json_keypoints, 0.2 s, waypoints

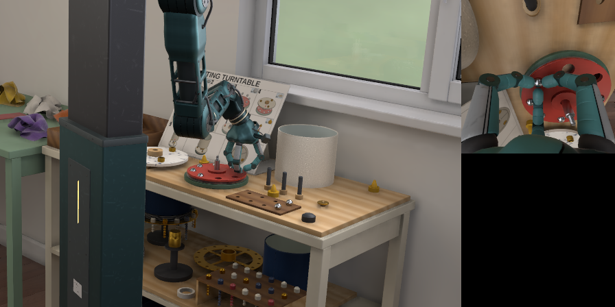R 437 217 824, 0 0 -100, -94 35 0, 15, tips 0 -15 136, 14 8 137, -14 8 137. Base. Camera -869 -1530 1449, 57 78 -25, 82 -57 6
{"arm": {"points": [437.4, 217.0, 944.3, 453.7, 210.9, 824.3, 421.2, 223.0, 824.3], "thumb": [0.0, -15.5, 136.2], "index": [13.7, 7.9, 137.3], "middle": [-13.6, 7.9, 137.0]}, "base": [0.0, 0.0, 0.000]}

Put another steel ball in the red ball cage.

{"arm": {"points": [436.0, 214.4, 954.7, 455.6, 207.0, 834.7, 416.2, 221.6, 834.7], "thumb": [0.0, -18.2, 136.3], "index": [17.3, 9.7, 137.2], "middle": [-17.3, 9.7, 136.9]}}
